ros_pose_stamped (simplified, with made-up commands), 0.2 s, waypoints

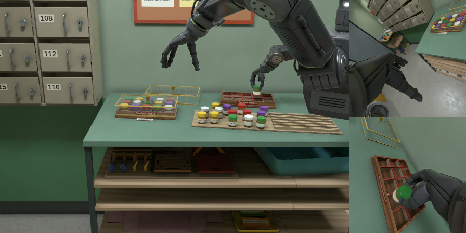R 466 -554 101, 0 0 -100, 86 -50 0, 31, tips 12 17 104, 21 60 105, 5 61 105, -8 35 47, -18 35 43. L 462 235 349, 0 0 -100, -100 0 0, 81, tips 13 10 103, 18 -89 104, 3 -90 105, -11 -90 102, -24 -88 86. Base. Camera -62 1192 581, 47 -82 -34, -87 -50 1
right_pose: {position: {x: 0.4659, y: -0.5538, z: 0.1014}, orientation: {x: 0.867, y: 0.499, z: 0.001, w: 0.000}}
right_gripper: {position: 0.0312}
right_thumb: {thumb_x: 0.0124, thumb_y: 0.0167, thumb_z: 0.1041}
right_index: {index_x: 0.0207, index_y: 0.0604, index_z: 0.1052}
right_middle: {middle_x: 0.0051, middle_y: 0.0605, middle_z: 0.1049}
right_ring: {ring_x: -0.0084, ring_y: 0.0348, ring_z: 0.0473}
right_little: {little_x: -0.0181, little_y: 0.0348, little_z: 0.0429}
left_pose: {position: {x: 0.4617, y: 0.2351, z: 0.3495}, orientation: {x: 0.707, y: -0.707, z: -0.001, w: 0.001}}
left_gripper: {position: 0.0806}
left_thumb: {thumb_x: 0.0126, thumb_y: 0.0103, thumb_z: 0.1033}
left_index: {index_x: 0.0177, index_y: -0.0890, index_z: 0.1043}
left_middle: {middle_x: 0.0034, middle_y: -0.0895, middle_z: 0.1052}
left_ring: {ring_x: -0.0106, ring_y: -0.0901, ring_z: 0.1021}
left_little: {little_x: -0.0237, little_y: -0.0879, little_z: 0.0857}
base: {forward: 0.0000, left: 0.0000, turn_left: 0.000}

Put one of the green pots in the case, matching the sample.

right_pose: {position: {x: 0.4597, y: -0.5634, z: 0.0863}, orientation: {x: 0.871, y: 0.492, z: -0.001, w: 0.000}}
right_gripper: {position: 0.0163}
right_thumb: {thumb_x: 0.0135, thumb_y: 0.0298, thumb_z: 0.1013}
right_index: {index_x: 0.0197, index_y: 0.0531, index_z: 0.1036}
right_middle: {middle_x: 0.0050, middle_y: 0.0552, middle_z: 0.1032}
right_ring: {ring_x: -0.0087, ring_y: 0.0342, ring_z: 0.0478}
right_little: {little_x: -0.0178, little_y: 0.0349, little_z: 0.0427}
left_pose: {position: {x: 0.4620, y: 0.2353, z: 0.3494}, orientation: {x: 0.707, y: -0.707, z: -0.001, w: 0.001}}
